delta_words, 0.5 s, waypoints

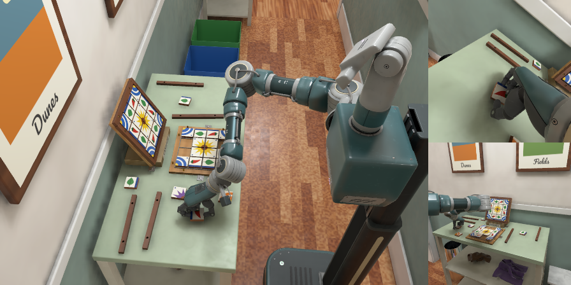R -59 1095 660, 0 99 -15, -100 0 -2, 24, tips 16 20 107, 16 74 107, 6 43 66, -10 40 59, -21 40 54. Base. Camera 1105, 0 74 67, 100 0 0

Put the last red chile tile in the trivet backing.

R left 13 up 40 away 80 cw 2 close 15t501510498i502490497m500501497r499501498l500501498 B500500500
